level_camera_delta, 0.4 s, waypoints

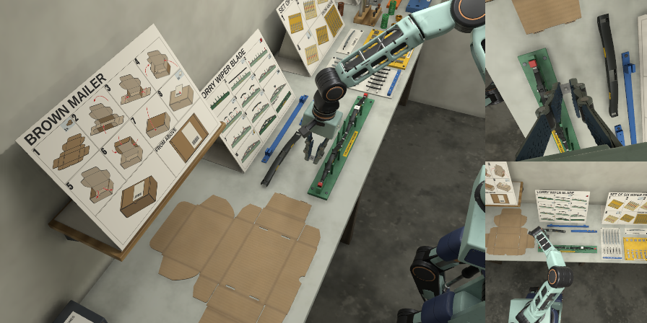R 149 978 922, -10 99 6, -87 -12 47, 16. Base. Camera 1926, -5 73 68, 100 7 0

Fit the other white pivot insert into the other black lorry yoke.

R568498531502498503484 B501500500
